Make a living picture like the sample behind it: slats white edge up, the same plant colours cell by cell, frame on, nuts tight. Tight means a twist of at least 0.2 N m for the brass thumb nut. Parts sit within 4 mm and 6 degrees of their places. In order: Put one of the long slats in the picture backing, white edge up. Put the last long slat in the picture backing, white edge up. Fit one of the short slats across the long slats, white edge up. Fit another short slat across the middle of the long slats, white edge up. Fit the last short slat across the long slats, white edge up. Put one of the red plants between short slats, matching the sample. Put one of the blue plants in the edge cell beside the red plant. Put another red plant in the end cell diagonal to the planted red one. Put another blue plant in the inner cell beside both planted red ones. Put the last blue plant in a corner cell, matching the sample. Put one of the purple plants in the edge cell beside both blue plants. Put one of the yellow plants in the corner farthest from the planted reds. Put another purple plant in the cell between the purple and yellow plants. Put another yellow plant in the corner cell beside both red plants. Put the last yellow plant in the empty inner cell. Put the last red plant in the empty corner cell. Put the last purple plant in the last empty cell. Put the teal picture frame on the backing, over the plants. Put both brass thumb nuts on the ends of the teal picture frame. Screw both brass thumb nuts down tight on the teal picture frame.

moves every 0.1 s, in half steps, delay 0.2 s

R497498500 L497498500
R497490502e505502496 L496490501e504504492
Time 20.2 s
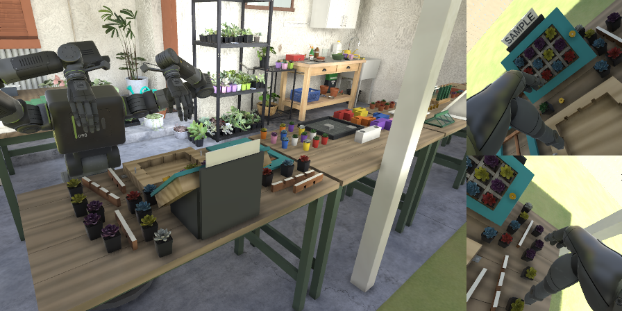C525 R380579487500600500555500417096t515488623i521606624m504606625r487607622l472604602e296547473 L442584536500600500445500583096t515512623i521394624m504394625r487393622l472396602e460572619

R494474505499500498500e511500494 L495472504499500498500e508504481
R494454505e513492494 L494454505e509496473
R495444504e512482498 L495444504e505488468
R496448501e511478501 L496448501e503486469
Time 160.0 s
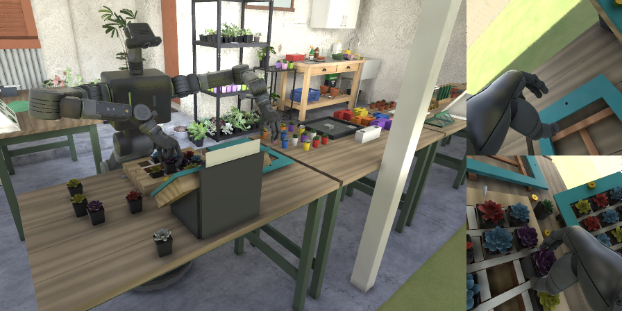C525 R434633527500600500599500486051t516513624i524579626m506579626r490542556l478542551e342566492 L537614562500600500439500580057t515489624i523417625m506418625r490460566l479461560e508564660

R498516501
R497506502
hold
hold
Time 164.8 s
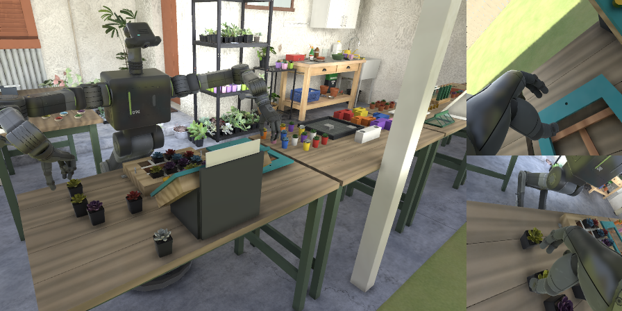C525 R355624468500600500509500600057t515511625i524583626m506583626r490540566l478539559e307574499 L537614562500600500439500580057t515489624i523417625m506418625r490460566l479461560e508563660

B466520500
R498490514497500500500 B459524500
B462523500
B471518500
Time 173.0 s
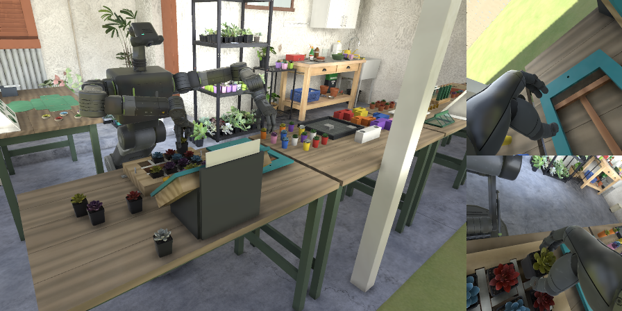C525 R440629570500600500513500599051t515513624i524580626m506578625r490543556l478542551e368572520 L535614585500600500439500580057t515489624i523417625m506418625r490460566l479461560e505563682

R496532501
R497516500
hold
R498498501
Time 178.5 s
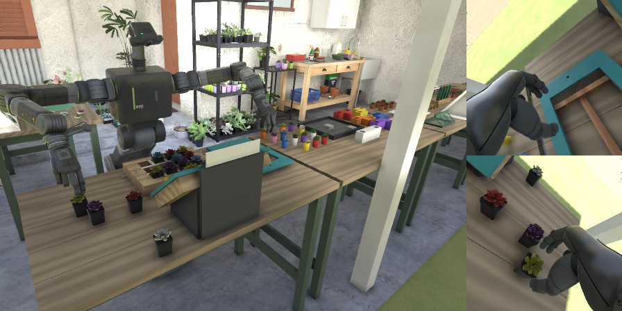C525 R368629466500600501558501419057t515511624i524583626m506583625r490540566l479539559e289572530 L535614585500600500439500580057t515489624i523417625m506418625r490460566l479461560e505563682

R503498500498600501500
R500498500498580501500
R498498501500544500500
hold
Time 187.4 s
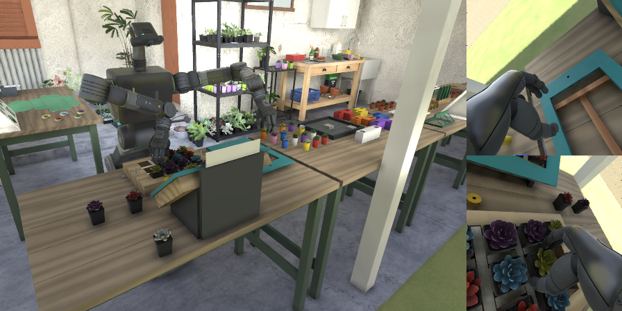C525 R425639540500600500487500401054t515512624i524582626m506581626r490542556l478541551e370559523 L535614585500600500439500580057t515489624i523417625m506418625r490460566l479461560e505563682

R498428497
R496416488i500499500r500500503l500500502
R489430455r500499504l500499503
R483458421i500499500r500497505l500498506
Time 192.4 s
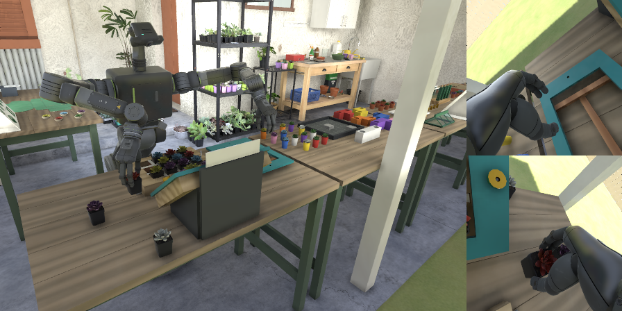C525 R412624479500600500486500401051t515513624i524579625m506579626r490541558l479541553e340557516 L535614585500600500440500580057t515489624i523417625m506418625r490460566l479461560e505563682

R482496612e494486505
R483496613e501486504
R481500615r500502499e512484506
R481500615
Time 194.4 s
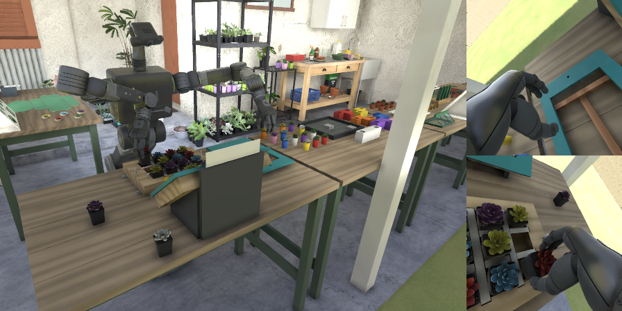C525 R403631543500600500487500401051t515513624i524579625m506579626r490543556l478542551e353552520 L535614585500600500439500580057t515489624i523417625m506418625r490460566l479461560e505563682

R498532501
R498516501
hold
R497498500
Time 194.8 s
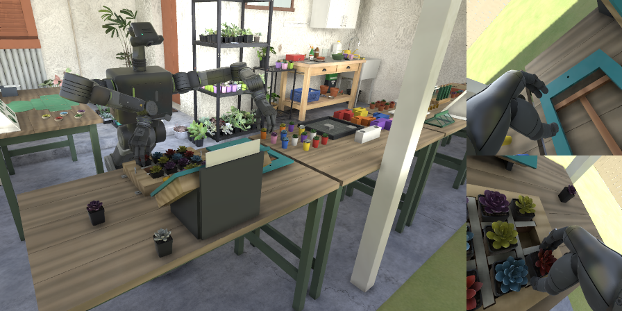C525 R403639543500600500487500401051t515513624i524579625m506579626r490543556l478542551e357558518 L535614585500600500439500580057t515489624i523417625m506418625r490460566l479461560e505563682

hold
hold
Rt500506500i499497500m500497500
Rt500499500i500499500m500499500
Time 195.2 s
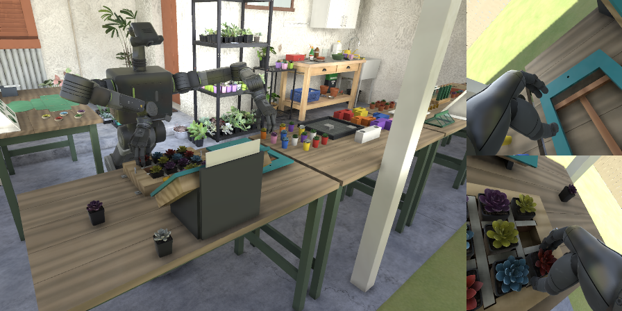C525 R403639543500600500487500401051t515513624i524579625m506579626r490543556l478542551e356558518 L535614585500600500439500580057t515489624i523417625m506418625r490460566l479461560e505563682

Ri500501500m500501500
R497496500t500499500i500502500m500502500e504490505
R497476500t500499500i500503500m500503500
R497450500t500498500
R496420495
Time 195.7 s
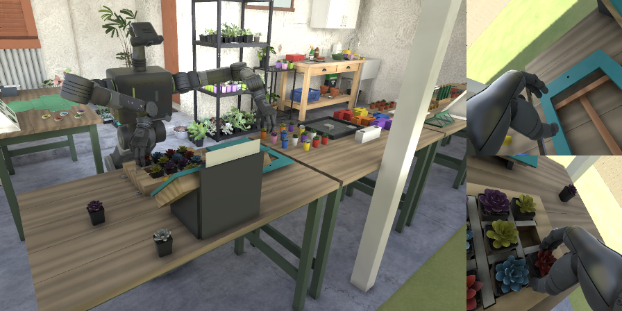C525 R403639543500600500487500401054t515511625i525580625m506581626r490543556l478542551e356558519 L535614585500600500439500580057t515489624i523417625m506418625r490460566l479461560e505563682

R493406482t500499500r500499502l500499501
R488424446t500501500i499501500r500498506l501498505
R479454409t500501500r500498504l500498504
R476480386r500499507l501499506e404508495
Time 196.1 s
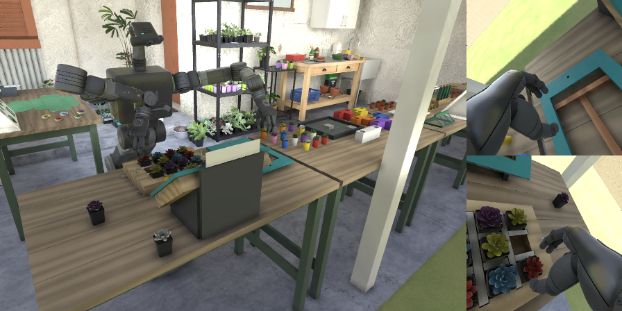C525 R403625541500600500487500401058t515510625i525582625m506582626r490543556l478541551e350549520 L535614585500600500439500580057t515489624i523417625m506418625r490460566l479461560e505563682

R475490382r500499505e411514497
R476496383499498498500l501500504e424516502
R476498383l500500502
R476498383r500500501
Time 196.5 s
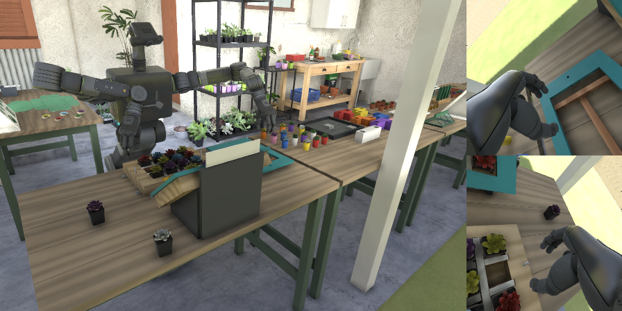C525 R399619518500600501487501401057t515510625i524583625m506583626r490541565l479539558e327551519 L535614585500600500440500580057t515489624i523417625m506418625r490460566l479461560e505563682

R476500383
R476498383
R476500383e480514501
R476500383e490508500
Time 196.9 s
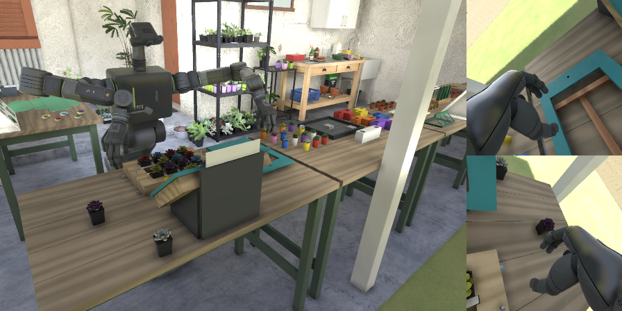C525 R395619497500600501488501401057t515511625i524583625m506583626r490540566l478539559e320554519 L535614585500600500439500580057t515489624i523417625m506418625r490460566l479461560e505563682

R476502386
R477512388497498500500
R479526394
R485542420
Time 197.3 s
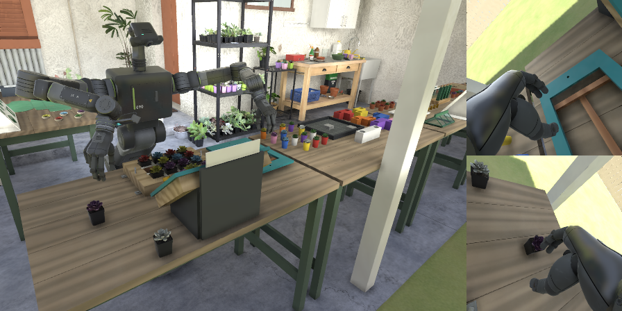C525 R389620470500600501488501401057t515511625i524583625m506583626r490540566l478539559e317558519 L535614585500600500439500580057t515489624i523417625m506418625r490460566l479461560e505563682

R493548452
R498534481
hold
hold
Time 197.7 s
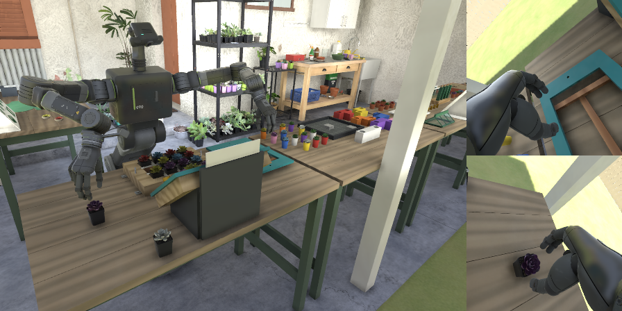C525 R386628455500600500489500401057t515511625i524583625m506583626r490540566l478539559e320563517 L535614585500600500440500580057t515489624i523417625m506418625r490460566l479461560e505563682

R500498503500500500500
hold
hold
R500516500t500497500i500503500m500504500
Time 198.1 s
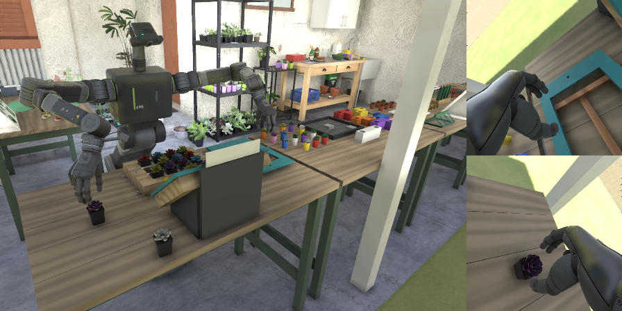C525 R387629455500600500489500401057t515511625i524583625m506583626r490540566l478539559e320563517 L535614585500600500439500580057t515489624i523417625m506418625r490460566l479461560e505563682

R500534500500498500500e507510497
R498548501e512510496
R498548501e507514497
R498542501
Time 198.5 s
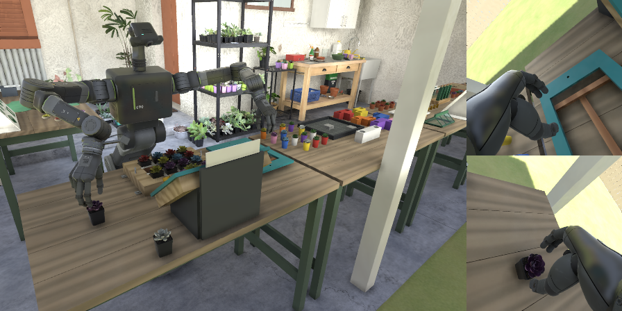C525 R387633455500600500489500401062t515508625i524586625m506586626r490540566l478539559e322564517 L535614585500600500439500580057t515489624i523417625m506418625r490460566l479461560e505563682

R498532501
R501516502
hold
R498498501
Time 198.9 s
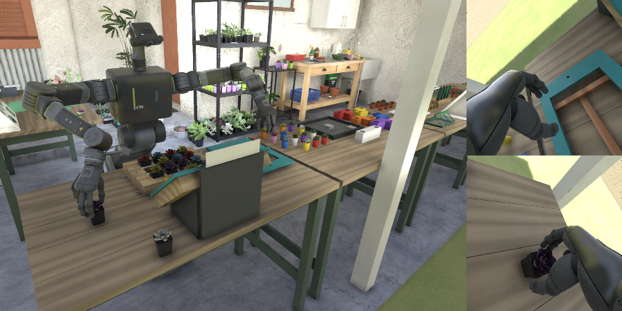C525 R387641455500600500489500401063t515508625i524586625m506586626r490540566l478539559e323567516 L535614585500600500439500580057t515489624i523417625m506418625r490460566l479461560e505563682

hold
hold
R496498501t500505500i500495500m500495500
hold
Ri500495500m500495500
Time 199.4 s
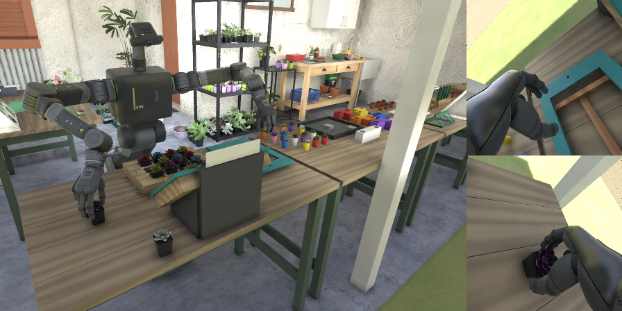C525 R387642455500600500490500401063t515508625i524586625m506586626r490540566l478539559e323567516 L535614585500600500439500580057t515489624i523417625m506418625r490460566l479461560e505563682

Rt500504500i500495500m500494500
Rt500499500i500495500
Rt500500499i500499500m500499499
Rt500506500i500499500m500499499
Rt501512499i500498500m500498499r500500497l501500498
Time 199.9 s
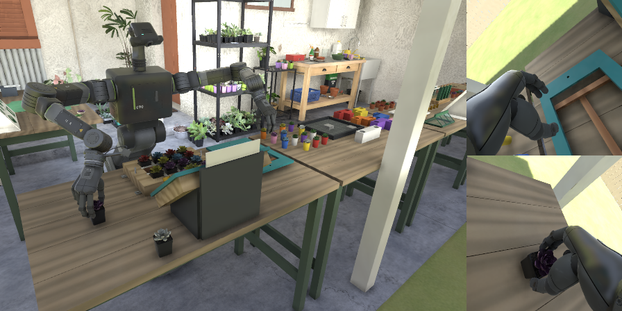C525 R387642455500600500490500401054t515510624i524579626m506579626r490540566l478539559e322567516 L535614585500600500439500580057t515489624i523417625m506418625r490460566l479461560e505563682

Rt501513499i499496499m500495499
Ri499495499r500500497l501500497
Rt500512499i499493499m500492499r500500497
R498494501l501500498
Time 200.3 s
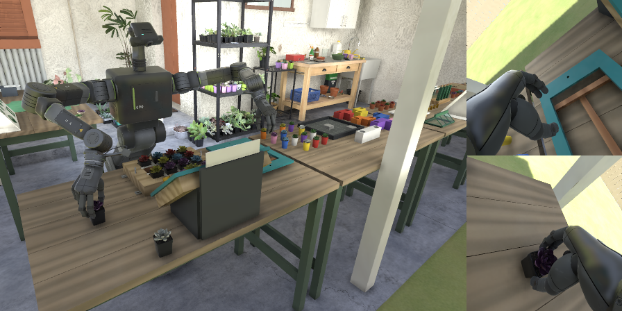C525 R386642455500600500490500401051t515514624i524580625m506580625r490540563l479539557e322567516 L535614585500600500439500580057t515489624i523417625m506418625r490460566l479461560e505563682

R498478501m500493499r500500497l500500498
R498454501r500500497l500500498
R500424503
R502404512t501512499r500501497l500501498e489460509 Le500500497
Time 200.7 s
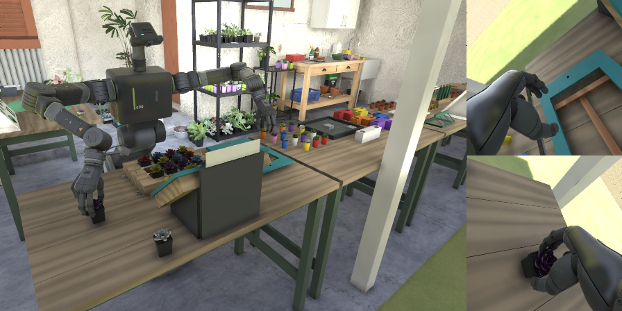C525 R386638455500600500490500401051t515513624i524579625m506579625r490540560l479539554e322566516 L535614585500600500440500580057t515489624i523417625m506418625r490460566l479461560e505563682

R511410540500502500500e489458512
R522428569e493462511
R531456593r499501499l500501499e496472508
R534476603e507476505
